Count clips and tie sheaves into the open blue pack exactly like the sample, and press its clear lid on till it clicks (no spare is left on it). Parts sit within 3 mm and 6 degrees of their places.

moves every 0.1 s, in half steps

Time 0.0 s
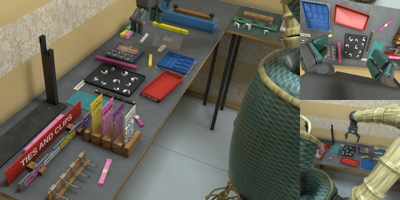C537 R511652560499600500444500417112e625564587

hold
B496500506
B484500520
R499498496 B470499537
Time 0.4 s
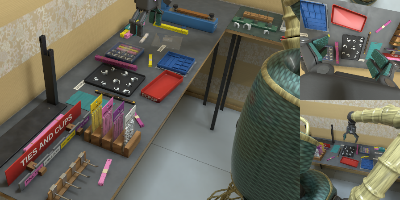C537 R511653553500600499447499415112e624565585

B459498552
R501496492 B454497559
B453497558
R500500500 B459498550
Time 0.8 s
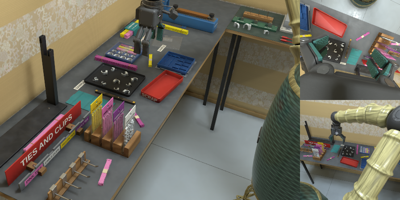C537 R514652519499600500463500407112e619564571

B470499536
R498502504 B484500518
hold
R499500506
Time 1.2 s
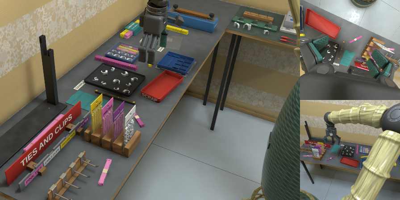C537 R516652510499600500468500405112e619564565

hold
hold
hold
hold
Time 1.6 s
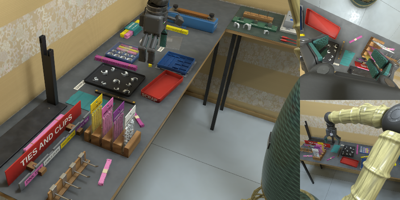C537 R516652511499600500468499405112e619564566

R489510512500498500460
R477522526502492499460
R464536540504472499460
R456544548508450497460
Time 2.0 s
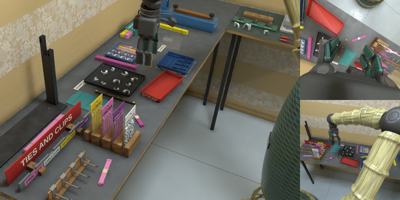C537 R511658517500600502482502402066e615568568

R451546552509438496460e448552537
R447548557509434496470
R446550559508432494500
R448552558510430493500
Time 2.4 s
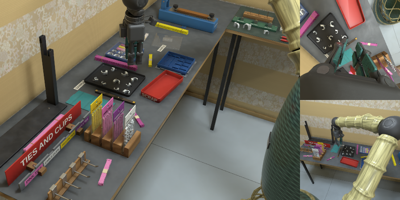C537 R499668530502600509532508406027e604579576

R447552557510432493500e451554524
R447552557510432490500e450558523
R452558553509432489500e454556518
R457566547508432487500e456554514
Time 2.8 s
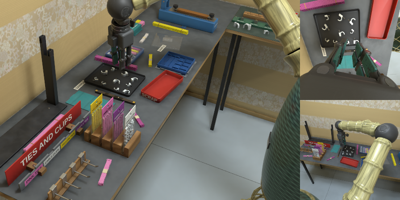C537 R488681542503599517575508434027e593591580

R468572535508434487500e461550510
R477576523508438487500e464546508
R489568512508448490500
R495552503506460491500
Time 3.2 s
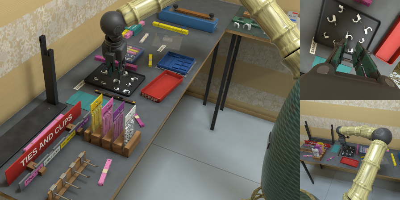C537 R484696547504597524596503472027e585602582

R500534500503472493500
R500522500502484496500
R502512499502492499500
hold
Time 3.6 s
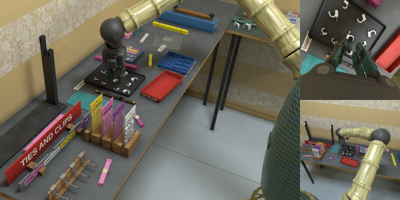C537 R484701547504597525599500483027e583604582

hold
hold
R503512500500502500500
R506524501
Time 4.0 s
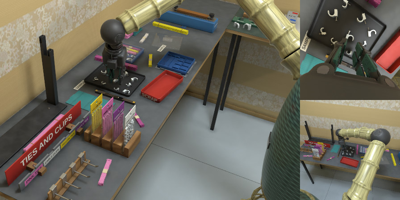C537 R485702547504597525598500482027e583604582

R506530501500502500500e495514506
R504528499e493516507
R504522499
R502518499
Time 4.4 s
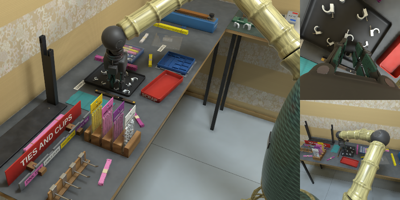C537 R486708547505597525598500482027e582606583

R502512499
R500508500
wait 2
R500502500
R500498500500500497500
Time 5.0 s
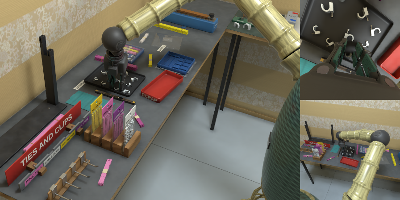C537 R486709547504597525598500482027e582607583

R502496499
R500494497
hold
hold
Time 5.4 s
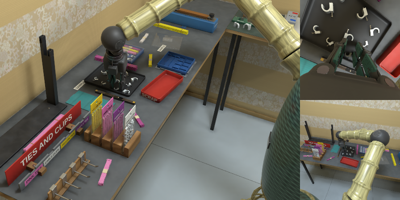C537 R486708547505597525598499482027e582606583

R500500500500500500486
hold
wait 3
R500498500500500500493
R500498500500500500504
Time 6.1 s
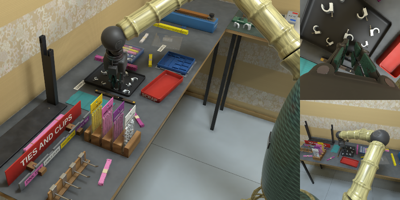C537 R486708547506597525598499482019e582606583

hold
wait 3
R500480500500502500500
R504458502498508501500e517484503
R523440516498526504500e537476518
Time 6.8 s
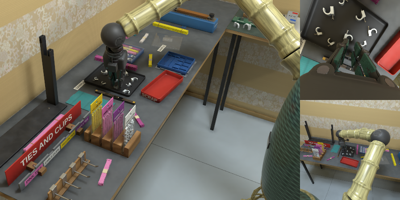C537 R486704547506597525598499479019e583605583

R546436534495544506500
R568454552492556506500
R585478565493562505500e587484559
R592494572494562502500
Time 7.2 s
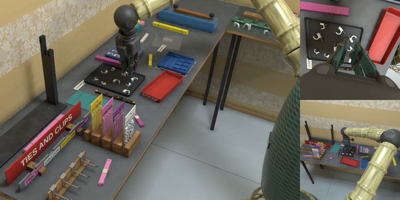C537 R500694557509598517582503443019e599599592

R593500574494562502500
R595500573494564499500e595498556
R595498573496564498500e597504555
R593500574498564497500e598506549
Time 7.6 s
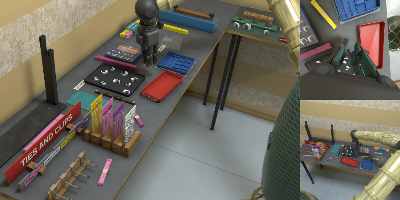C537 R520694573514599507548500412019e620599605

R592500572497564495500e596508543
R594500571498564494500e598512539
R594500571499562491500e596514536
R590506569500560490500e589518530
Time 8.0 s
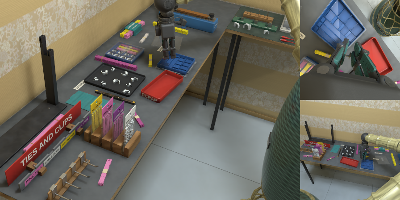C537 R540694589518598497502497400019e642601614

R581512563500556490500e579520525
R563524549502548489500e555520520
R543534533501536492500
R523536518503524493500
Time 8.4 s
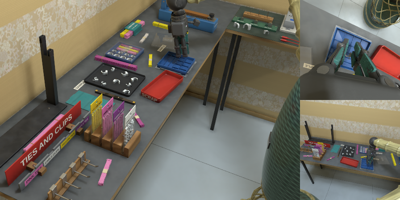C537 R554699599522597490466498406019e656606619

R509524506502516496500
R502512499
hold
R500500500500500500500
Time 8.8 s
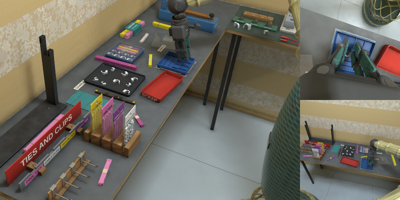C537 R556702600523597489460499409019e655606619

hold
hold
R502506499500498500500
R506516498500496500500
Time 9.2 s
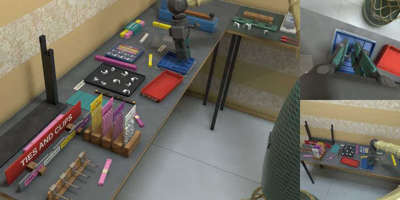C537 R556703600523597489460499408019e655607619

R506518498
R504516499
R502510499
R500506497501498502510
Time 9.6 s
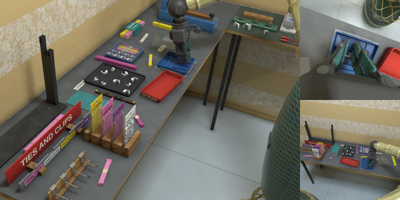C537 R557707600523597489461499408019e655608619

R499502498501498502506
R499500498500500500500
hold
hold
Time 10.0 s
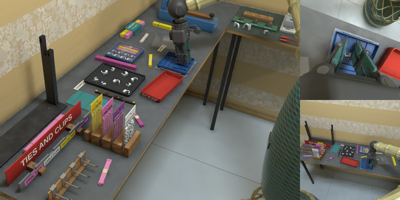C537 R557707600523597490462499408025e655608619

hold
hold
hold
R502498499
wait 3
R500478497500498500500e507500500
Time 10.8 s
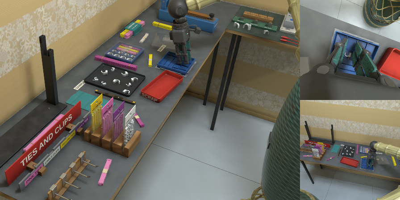C537 R557707600523597490462499408025e655608619

R494456495501492502507e509492496
R471442486500474507500
R443442474501452512500
R416462461502440510500
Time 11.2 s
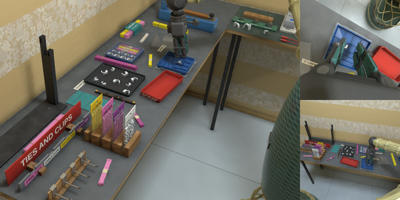C537 R550696597520598494481498402032e653604617

R400484455504436509500e408480474
R392498451506432508500e399488471
R390502450506432508500e401492467
R391500449507432507500e402494461
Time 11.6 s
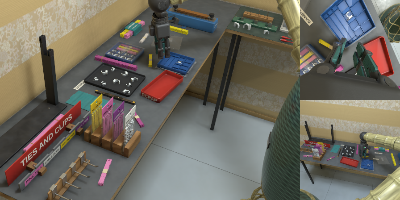C537 R528694588514599506530502405032e631600610

R391500449509432506500e405494459
R391500452509432503500e405496454
R391500452511432502500e405502452
R390502450512432499500e406506449
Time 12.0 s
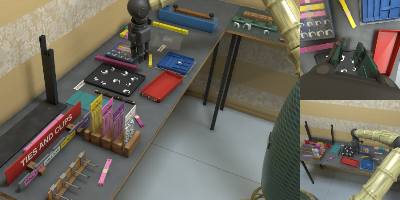C537 R504694577506598519573509432032e610600600

R392502451513434498500e408508445
R391500452517434496500e410510438
R391500452517432493500e411516435
R395504454518436490500e415518435
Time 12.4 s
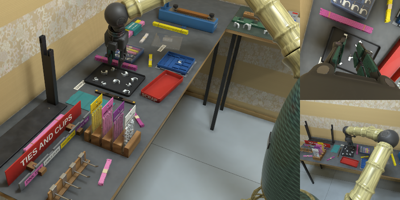C537 R480694567498595530597509477032e589602587

R404510457518442490500e422522437
R427524468517452493500
R449534479513462494500
R473532489509474496500
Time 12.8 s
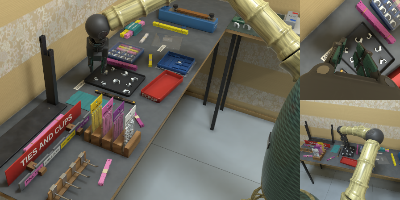C537 R464699559493592539599501515032e575607576

R491524497506484498500
R500514500
R501504502500498500500
R501500502500498500500
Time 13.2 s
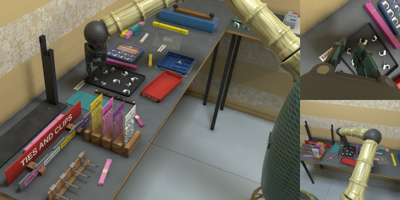C537 R462702559491591541598500522032e573609575

hold
R500502500
R501512502500502500500
R502524503e495514506
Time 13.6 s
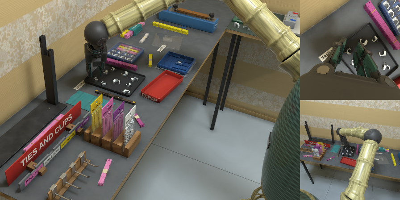C537 R462703559491591541598500522032e573609575

R501526502501502502500
R500522503
R500514500
R502508499
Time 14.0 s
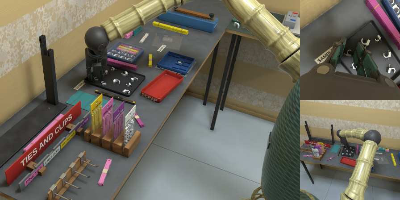C537 R462708560491590542598500521032e572611575

hold
hold
R500502497499500498500
R500500497
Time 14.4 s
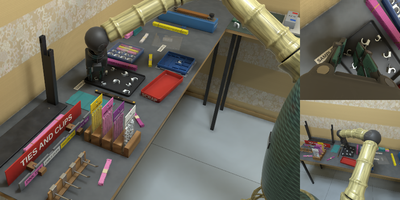C537 R463708560491591541598500521032e572611575

R500498497
R500496497500500500486
hold
hold
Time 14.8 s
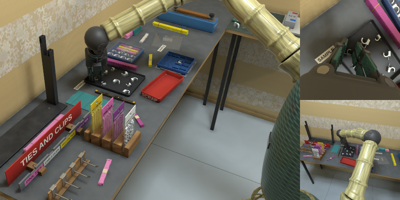C537 R463707559491591541598500521024e572611575

hold
hold
R500500500500500500493
R500500500500500500504
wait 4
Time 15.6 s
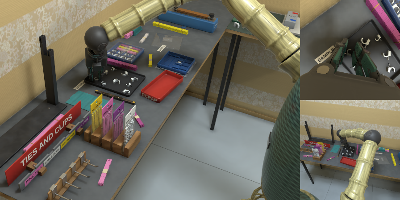C537 R463707560491591541598500521024e572611575

R500478500
R507454503500502500500e514482502
R529438514499508498500e533472516
R555440530497514500500e552464532
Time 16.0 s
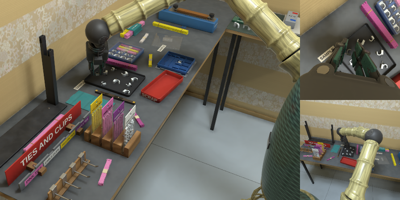C537 R465699561492591541598500519024e576607577

R582458548497518500500e570462548
R601482557499518498500e579470557
R610496560499520498500e584478561
R608498561499520498500e586482560
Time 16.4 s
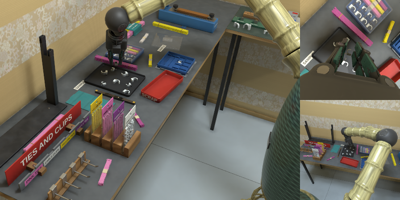C537 R485694572497591541600501506024e593600588

R608500561499520498500e587486559
R610500560499520498500e589490555
R611500561500520497500e593494552
R611500561502520499500e594500551
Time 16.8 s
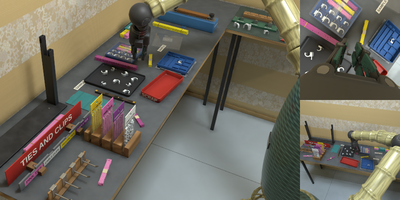C537 R509694585503592540600501491024e613598601

R611500561502520499500e598504549
R611500561500520497500e601508547
R610500560500520497500e601514544
R610502560502520499500e605518542
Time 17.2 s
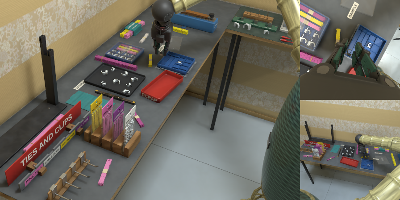C537 R533694598508592539597501477024e636600611

R606506558502518499500e600524538
R595512553502518499500e590530535
R572528540503516498500e560532526
R547540526502512496500
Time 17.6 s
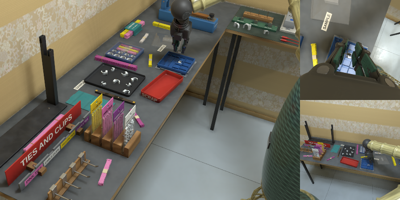C537 R553697609513591539594502465024e655606619

R524538513502508496500
R508526504
R502512499
hold
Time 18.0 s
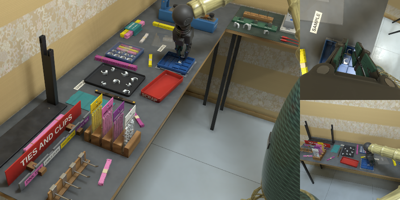C537 R556703611516591539592500462024e655608620

R500500500
R500500500
hold
R499506498500502500500
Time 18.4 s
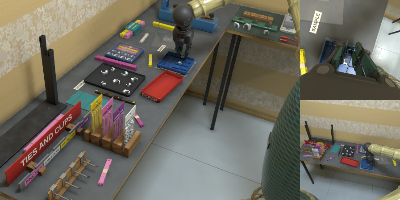C537 R556703611516591539592500462024e655608620

R499510498
R500512500
R500510500
R500506500
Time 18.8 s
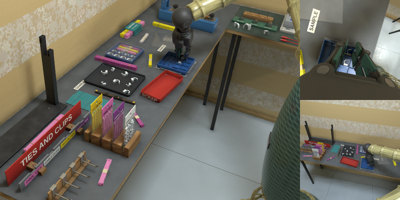C537 R556706611516591539592500461024e654609620

R499504498500500500510
R500500497500500500506
hold
R500500500
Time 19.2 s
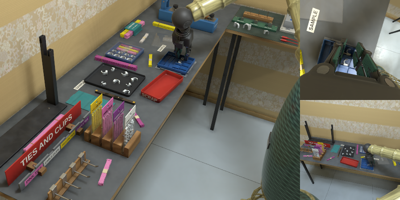C537 R556706611516591539592500461030e654609620

hold
hold
R499480498e508500501
R497460495500498500504e510494498
R479446480497490500500e498480490
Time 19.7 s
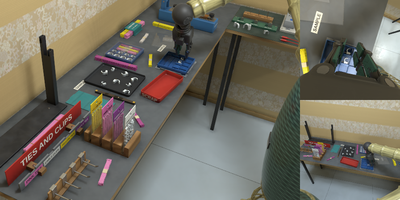C537 R556701610515591538593500462034e655608620

R456444462494482499500e479472483
R434462444492476499500e451472478
R421484433490474500500e431476475
R416496429490472500500e422480472
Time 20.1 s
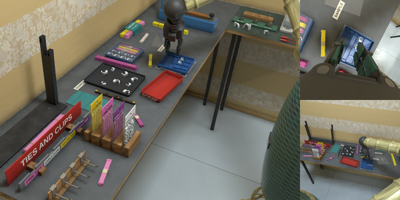C537 R541694598509593535598498480034e645603615

R415498427490472500500e422484472
R414500426491472501500e422490472
R415502427492472503500e423494471
R415502427492472503500e425496469
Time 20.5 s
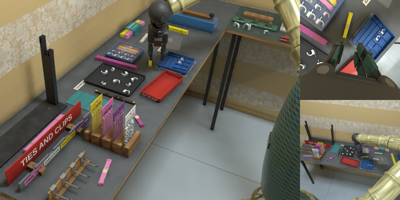C537 R522694582502595531600497501034e628600608

R416500429492472503500e427500468
R420506431494472502500e429504469
R424512436495474503500e433510471
R440524449495478503500e446516482
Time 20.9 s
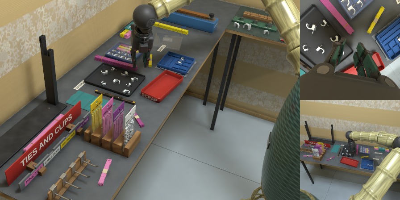C537 R505696568496596527598498521034e612600601

R460532467497484502500
R480532485497488502500
R493524493497492502500
R500512497
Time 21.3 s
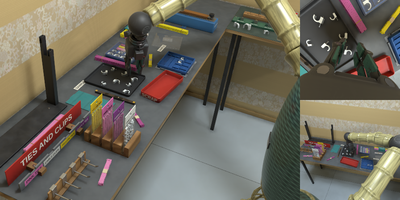C537 R501701565493597524596500528034e606603600

hold
R500500500
hold
hold
